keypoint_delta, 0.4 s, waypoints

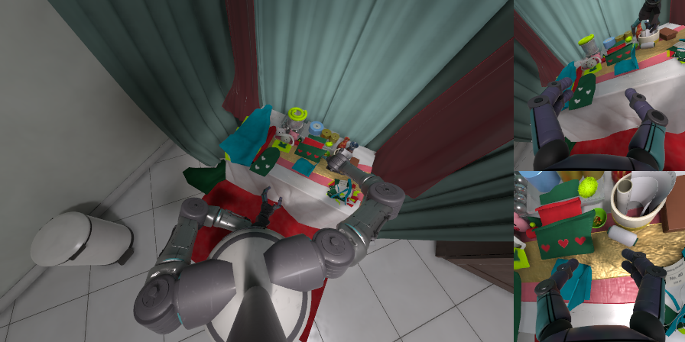R 354 719 446, 18 80 57, 86 15 -49, 47, tips 0 -29 96, 8 29 97, -8 29 97. L 71 657 245, 41 19 89, 76 47 -45, 57, tips 0 34 96, 8 -34 96, -8 -34 97. Camera 823, 0 88 47, 100 0 0

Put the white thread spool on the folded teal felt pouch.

R521528489519492502489473540t500505499i500490499m500490498 L500500500497498502503502498t500500500i500500500m500500500
